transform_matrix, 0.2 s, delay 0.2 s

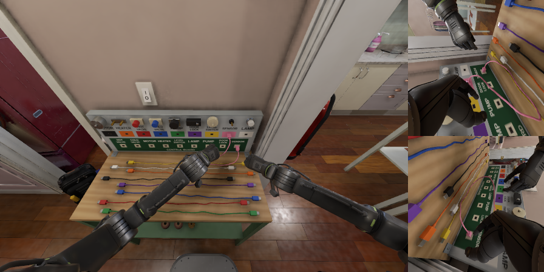R 507 -232 912, 71 -28 -65, 37 93 0, 16, tips 13 20 104, 13 59 105, 6 37 62, -8 34 56, -18 33 50. L 517 -18 967, 72 26 -65, -34 94 -1, 16, tips 12 -19 104, 13 -59 105, 5 -37 62, -8 -34 55, -18 -33 50. Base. Head 0 45. Camera 135 -1 1462, 71 0 -71, 0 -100 0
right matrix: -0.601 0.366 0.710 0.507 0.239 0.930 -0.277 -0.232 -0.762 0.003 -0.647 0.912; gripper: 0.016; thumb: 0.013 0.020 0.104; index: 0.013 0.059 0.105; middle: 0.006 0.037 0.062; ring: -0.008 0.034 0.056; little: -0.018 0.033 0.050
left matrix: -0.605 -0.341 0.719 0.517 -0.226 0.940 0.256 -0.018 -0.763 -0.008 -0.646 0.967; gripper: 0.016; thumb: 0.012 -0.019 0.104; index: 0.013 -0.059 0.105; middle: 0.005 -0.037 0.062; ring: -0.008 -0.034 0.055; little: -0.018 -0.033 0.050
base: 0.000 0.000 0.000
head: 0.000 0.785

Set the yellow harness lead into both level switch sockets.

right matrix: -0.494 0.640 0.589 0.523 0.414 0.769 -0.488 -0.229 -0.764 0.003 -0.645 0.899; thumb: 0.012 0.019 0.105; index: 0.012 0.059 0.105; middle: 0.006 0.036 0.062; ring: -0.008 0.034 0.055
left matrix: -0.503 -0.625 0.598 0.500 -0.402 0.781 0.478 0.101 -0.765 0.001 -0.644 0.949; thumb: 0.013 -0.020 0.104; middle: 0.005 -0.037 0.063; little: -0.017 -0.033 0.050
head: 0.002 0.787
